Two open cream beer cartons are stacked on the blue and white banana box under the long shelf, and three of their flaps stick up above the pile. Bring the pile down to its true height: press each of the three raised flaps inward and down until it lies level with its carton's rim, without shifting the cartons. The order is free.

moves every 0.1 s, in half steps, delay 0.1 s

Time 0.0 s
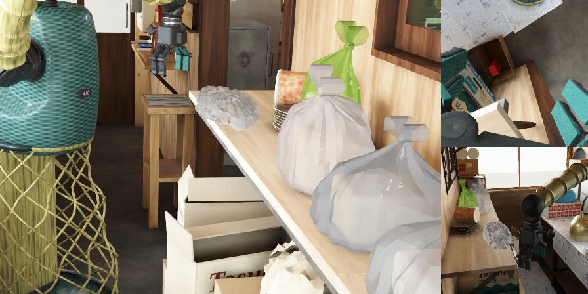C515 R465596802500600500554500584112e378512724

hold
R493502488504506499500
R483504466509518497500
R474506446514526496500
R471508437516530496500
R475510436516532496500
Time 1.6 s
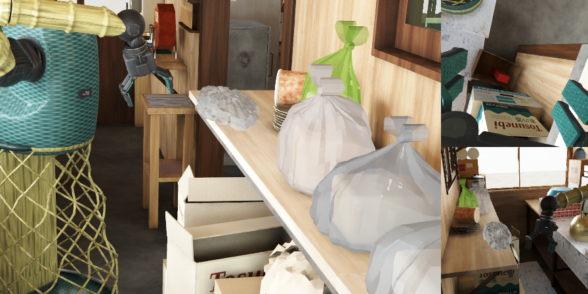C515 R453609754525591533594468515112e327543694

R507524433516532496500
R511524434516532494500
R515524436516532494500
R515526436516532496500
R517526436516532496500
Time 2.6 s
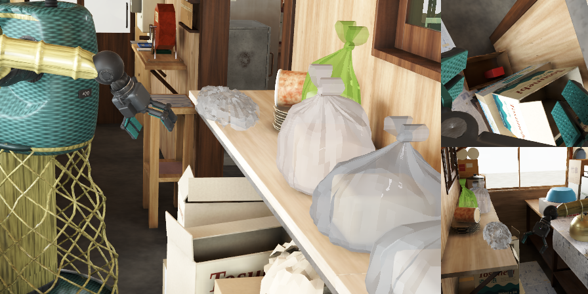C515 R461623718554576535579467449112e312562689

R521526435516532494500
R521524435516532494500
R521524437516532494500
R521524435516532494500
R519524435516532494500
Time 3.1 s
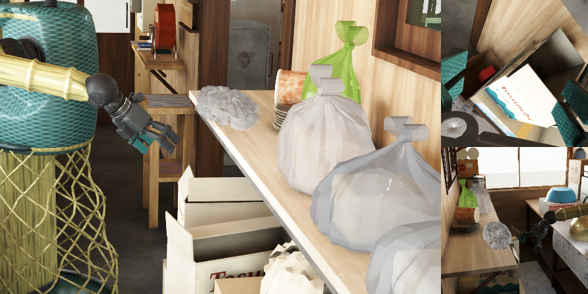C515 R467631700567568529559475423112e311568688

R519524435516532496500
R519526437516532496500
R521526437516534494500
R521526435514534494500
R521526437514530496500
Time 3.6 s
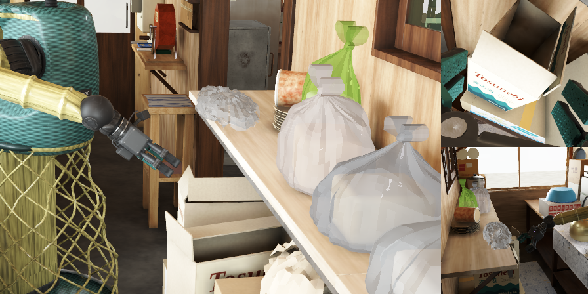C515 R472637683576562518534486407112e312570687

R522528440514526496500e524500497
R526528447509520497500
R528528460
R521520479
R508508494
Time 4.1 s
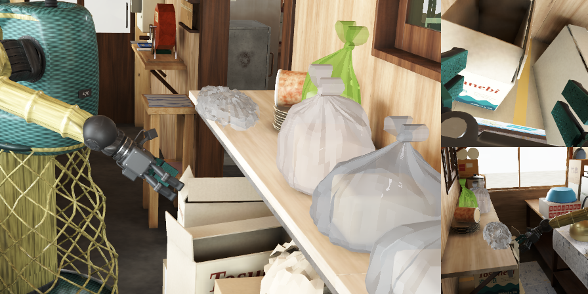C515 R478645669580559511517494402112e320572686

hold
hold
hold
hold
hold
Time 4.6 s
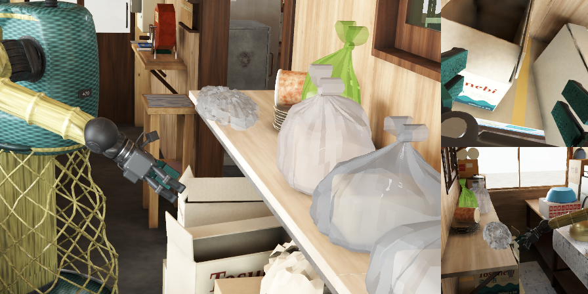C515 R479646668580559510517493402112e321573685

R503498503
hold
R501498502
hold
hold
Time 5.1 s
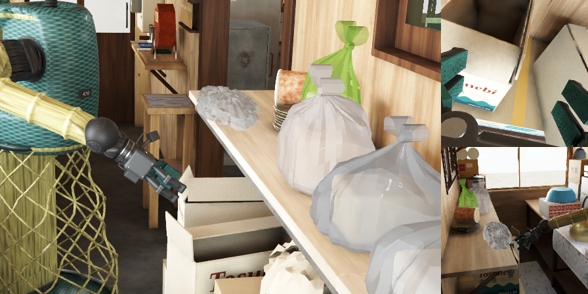C515 R479645669580559510517493402112e321573685

R518510503
R536520506
R543510509
R541488508
R540476512
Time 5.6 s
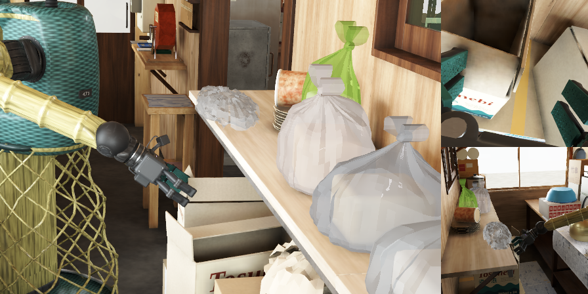C515 R487647670580559510518493402112e330573685

R541476510
R541492508
R538512507
R527526506
R515526505501502498500
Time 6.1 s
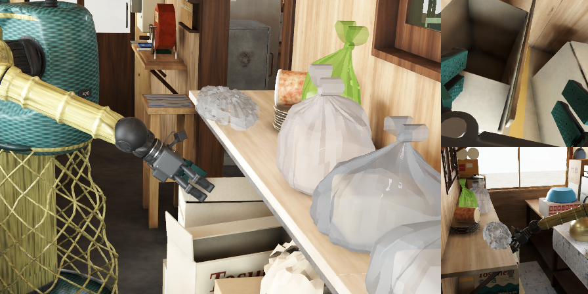C515 R497647672580559510518493402112e340572685

R504500507508502500500
R496466513516500503500
R486450531522500504500
R479450550526500504500e474480503
R482468555518500503500e480482503
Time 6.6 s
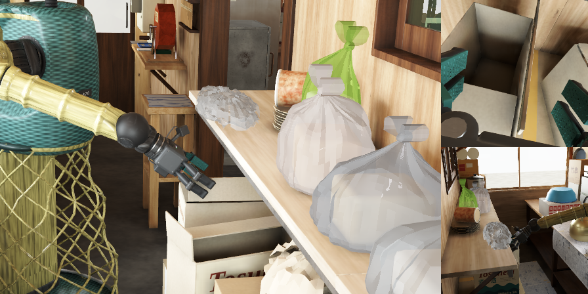C515 R496641677579559518517507402112e338572685

R487488550508500502500e487486502
R492504548504498501500e493488502
R493510546
R494520542
R494528536500500500500
